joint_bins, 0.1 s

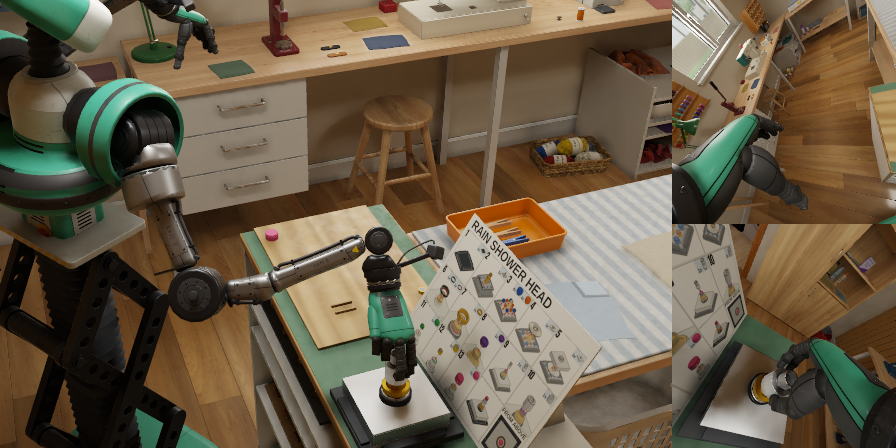R joints -19 33 55 96 -1 -104 78, 125 -712 136, 0 1 -100, -64 -77 0, 40, tips 15 18 124, 24 73 126, 6 74 126, -10 41 57, -22 41 51. L joints 77 36 -53 117 54 -108 62, 453 88 404, 0 0 -100, -100 0 0, 96, tips 15 12 123, 21 -106 124, 4 -106 125, -13 -107 122, -28 -104 102. Torso joints 389. Base. Camera -844 -1313 1189, 66 50 -56, 61 -80 0

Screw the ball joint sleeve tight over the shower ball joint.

117 123 133 138 139 145 106 133 128 128 128 128 130 128 128 129 128 128 128 130 127 128 129 128 128 128 128 128 128 128 255 128 128 128 128 128 128 128 128 128 128 128 128 128 128 128 128 128 128 128
